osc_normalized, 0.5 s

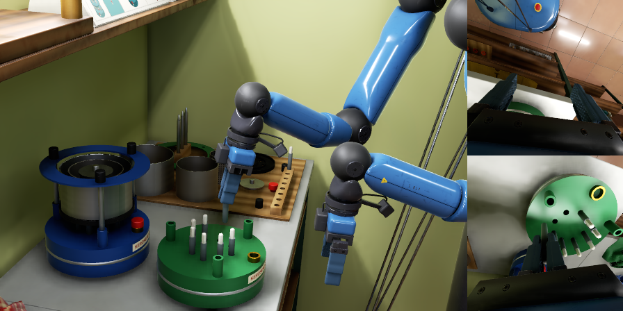R 506 101 170, 19 5 -98, -30 95 -1, 12. L 282 235 100, 6 0 -100, 0 100 0, 94. Base. Camera 429 1271 719, 5 -93 -36, -100 -8 5

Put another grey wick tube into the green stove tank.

[0.046, 0.158, -0.130, 0.004, 0.002, 0.010, 1.00, 0.000, 0.000, 0.000, 0.000, 0.000, 0.000, -1.00, 0.000, 0.000, 0.000]
